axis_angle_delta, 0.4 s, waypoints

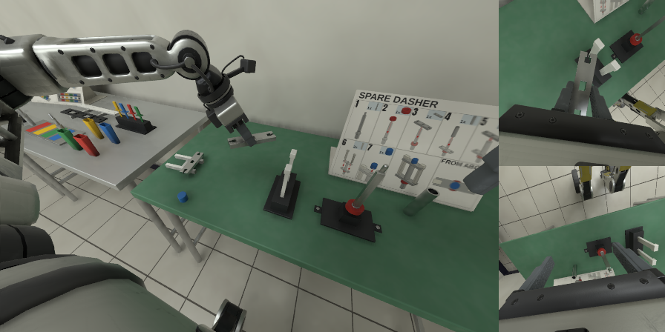R 317 -199 329, 0 0 -100, 0 100 0, 110. L 448 182 220, 33 -36 -87, -74 -67 0, 32. Base. Head 24 43. Camera 116 33 455, 67 29 -68, 40 -92 0

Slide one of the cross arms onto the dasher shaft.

right position: 0.0 0.0 0.0
left position: -0.5 -14.3 3.5; rotation: -0.02 -0.02 -1.00 24.6; gripper: 0.0
base: 0.0 0.0 0.0
head: -0.2 0.0
